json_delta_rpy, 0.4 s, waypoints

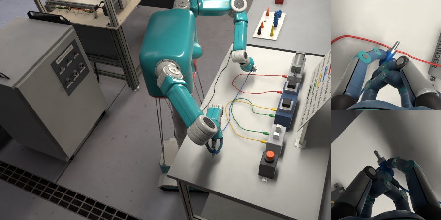R 227 -424 84, -6 -54 -84, 10 83 -54, 0, tips 0 16 97, 10 0 124, 0 -16 72, -12 0 126. L 433 171 81, 36 41 -84, 55 63 55, 0, tips 0 -16 97, 8 0 123, 0 16 72, -14 0 125. Base. Camera 319 -1294 1437, -21 63 -75, 98 13 -16

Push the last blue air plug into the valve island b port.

{"right": {"position": {"x": 54.7, "y": 78.9, "z": 11.1}, "rotation": {"roll": 0.1, "pitch": 0.1, "yaw": 16.3}, "thumb": {"thumb_x": 0.0, "thumb_y": 7.8, "thumb_z": -11.8}, "index": {"index_x": -9.1, "index_y": 0.0, "index_z": -3.9}, "middle": {"middle_x": 0.0, "middle_y": -1.1, "middle_z": 7.8}, "ring": {"ring_x": 8.4, "ring_y": 0.0, "ring_z": -3.2}}, "left": {"position": {"x": 34.2, "y": 9.3, "z": 15.3}, "rotation": {"roll": 0.5, "pitch": 0.0, "yaw": -13.4}, "thumb": {"thumb_x": 0.0, "thumb_y": -7.5, "thumb_z": -12.7}, "index": {"index_x": -8.4, "index_y": 0.0, "index_z": -3.9}, "middle": {"middle_x": 0.0, "middle_y": 1.0, "middle_z": 7.8}, "ring": {"ring_x": 8.4, "ring_y": 0.0, "ring_z": -3.3}}, "base": {"forward": 0.1, "left": 0.0, "turn_left": 0.0}}
